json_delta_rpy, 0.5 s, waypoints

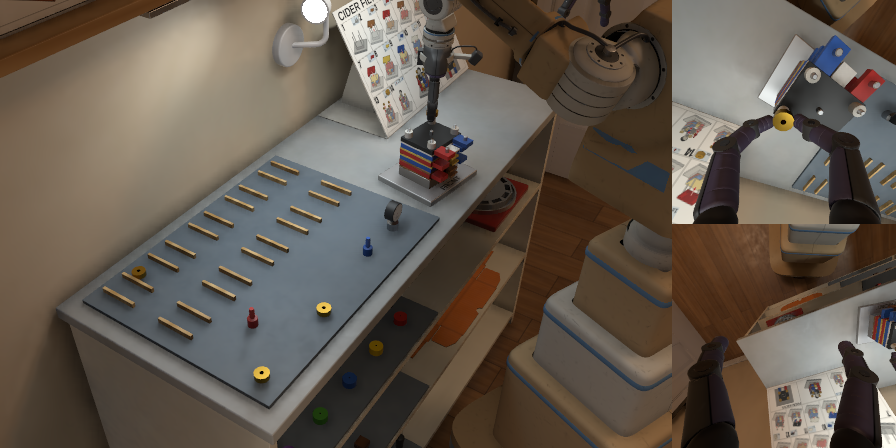R 387 -134 267, 0 0 -100, 0 100 0, 126, tips 0 -74 146, 0 74 147. L 464 176 134, 1 0 -100, -77 64 -1, 19, tips 0 17 145, 0 -18 146. Base. Camera -534 1042 871, 66 -42 -62, -54 -84 0

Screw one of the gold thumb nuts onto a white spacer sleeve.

{"right": {"position": {"x": -0.1, "y": -0.4, "z": 0.0}, "rotation": {"roll": 0.0, "pitch": -0.1, "yaw": 0.0}}, "left": {"position": {"x": -1.2, "y": -0.2, "z": -0.2}, "rotation": {"roll": 0.3, "pitch": 0.3, "yaw": -60.4}, "grip": 0.03, "thumb": {"thumb_x": 0.0, "thumb_y": -7.3, "thumb_z": -2.7}, "index": {"index_x": 0.0, "index_y": 13.7, "index_z": -5.0}}, "base": {"forward": 0.0, "left": -0.1, "turn_left": 0.0}}
